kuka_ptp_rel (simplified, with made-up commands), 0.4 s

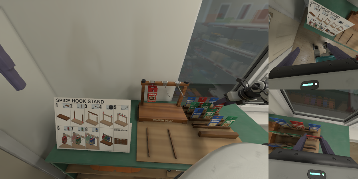R joints 133 118 -120 68 -105 63 -14, 263 -819 903, 41 -27 -87, -54 -84 1, 58. L joints 149 25 -119 81 141 -101 47, 414 150 1279, 0 0 -100, 0 -100 0, 128. Torso joints 400. Base. Head -30 36. Camera 146 -44 1385, 70 -41 -59, -50 -87 0

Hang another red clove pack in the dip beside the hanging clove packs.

R: PTP_REL {A1 -2.31, A2 -2.78, A3 14.02, A4 3.11, A5 -2.92, A6 12.92, A7 1.89}
R: GRIP(53.7)
L: PTP_REL {A1 -0.04, A2 -0.01, A3 -0.02, A4 0.13, A5 -0.02, A6 0.13, A7 0.06}
SET_torso({t1 0.9})
